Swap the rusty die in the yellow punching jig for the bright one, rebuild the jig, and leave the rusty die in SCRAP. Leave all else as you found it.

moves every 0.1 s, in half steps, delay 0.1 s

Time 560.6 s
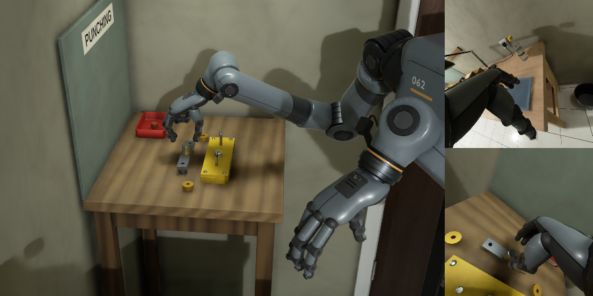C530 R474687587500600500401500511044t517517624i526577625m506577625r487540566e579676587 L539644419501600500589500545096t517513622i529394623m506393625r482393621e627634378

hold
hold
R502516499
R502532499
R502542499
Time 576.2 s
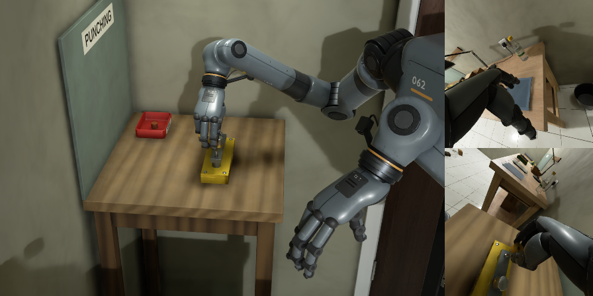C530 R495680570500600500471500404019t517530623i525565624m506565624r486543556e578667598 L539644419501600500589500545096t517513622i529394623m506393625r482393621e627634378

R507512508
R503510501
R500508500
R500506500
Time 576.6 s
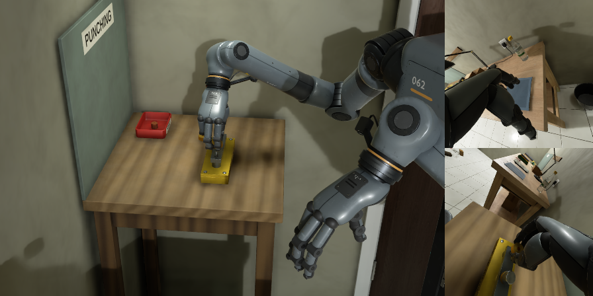C530 R496682571500600500472500404019t517529623i525565624m506565624r486543556e581667599 L539644419501600500589500545096t517513622i529394623m506393625r482393621e627634378

hold
R499502498t503525491m500487495
hold
R500500500
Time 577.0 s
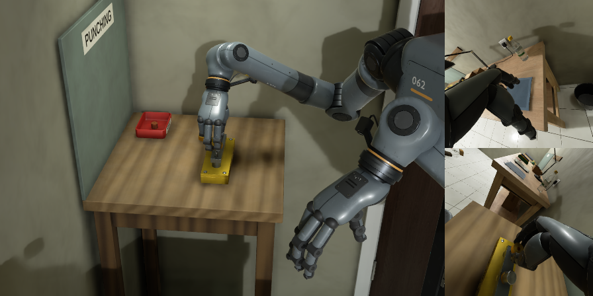C530 R496683571500600500472500404019t517529623i525565624m506565624r486543556e581667598 L539644419501600500589500545096t517513622i529394623m506393625r482393621e627634378

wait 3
R501500497
R501500496
hold
R499500498
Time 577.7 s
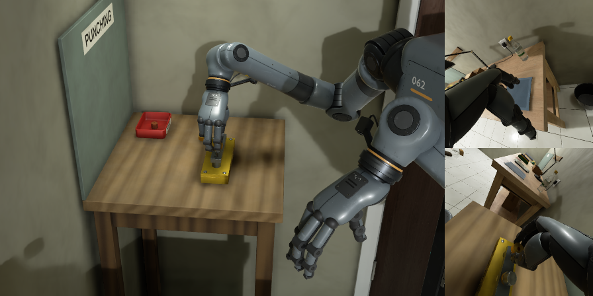C530 R496683571500600500472500404019t517529623i525565624m506565624r486543556e581667598 L539644419501600500589500545096t517513622i529394623m506393625r482393621e627634378

R500504500t503524492m500488495
R500510500
R500510500
R500508500
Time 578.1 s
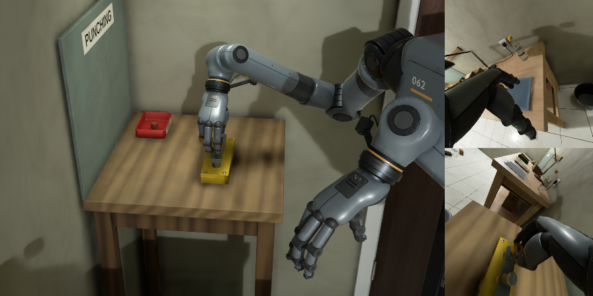C530 R496685571500600500472500404019t517529623i525565624m506565624r486543556e581668598 L539644419501600500589500545096t517513622i529394623m506393625r482393621e627634378

R500510500
R502512499t503523492i499488496
R502508499
hold
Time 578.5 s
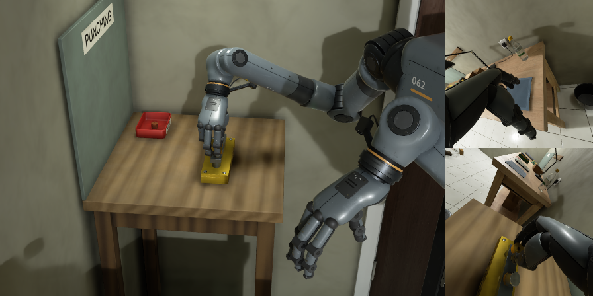C530 R496687571500600500471500404019t517529623i525565624m506565624r486543556e582668598 L539644419501600500589500545096t517513622i529394623m506393625r482393621e627634378

hold
R502500499500510500500t503525491i499487496
R502498499500526500500
R502498499500550500500
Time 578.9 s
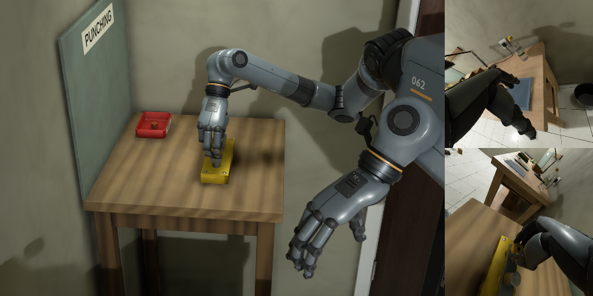C530 R496687571500600500466500406019t516529623i525565624m506565624r486543556e584669597 L539644419501600500589500545096t517513622i529394623m506393625r482393621e627634378

R502498499500572500500
R502498499500584500500e556530465
R502498499500586500500
R502498499500584500500t504524492m500487495
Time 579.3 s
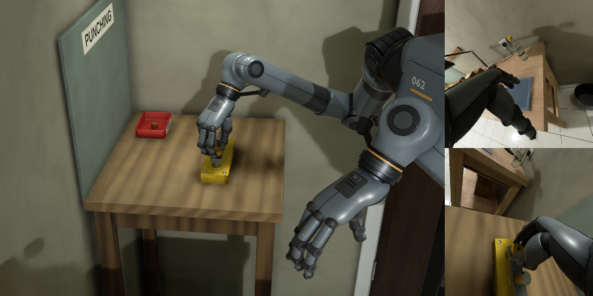C530 R496687571500600500428500431019t516529623i525565624m506565624r486543556e593673593 L539644419501600500589500545096t517513622i529394623m506393625r482393621e627634378

R500498500501584502500
R500498500501586502500
R500496500500580500500
R500496500500550500500t504523492i499488496m500488495
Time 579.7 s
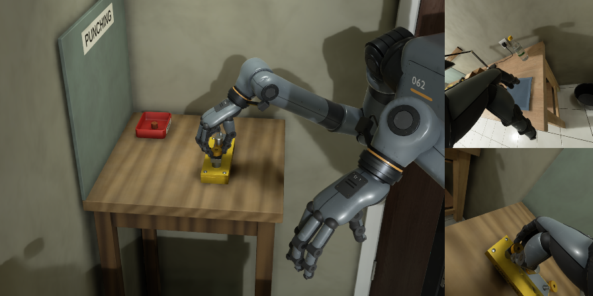C530 R496688571500600500400500496019t516529623i525565624m506565624r486543556e599680580 L539644419501600500589500545096t517513622i529394623m506393625r482393621e627634378

hold
Rt504521492m500489495
Rt503521493
Rt502516495i499491498m500492497
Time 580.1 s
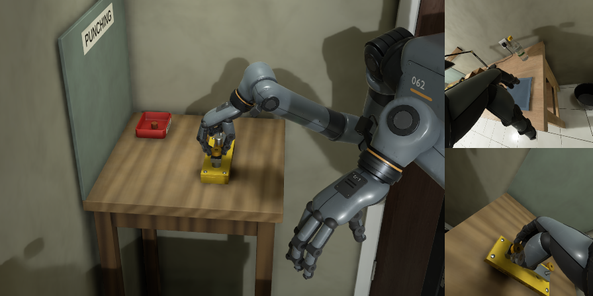C530 R496688571500600500401500511020t517529623i525565624m506565624r486543556e598681579 L539644419501600500589500545096t517513622i529394623m506393625r482393621e627634378

Rt500506499i500497499m500497499
Rt500499500i500501500m500501500
Rt500499500i500501500m500501500
Rt500499500i500502500m500502500
Rt500498500i500502500m500502500
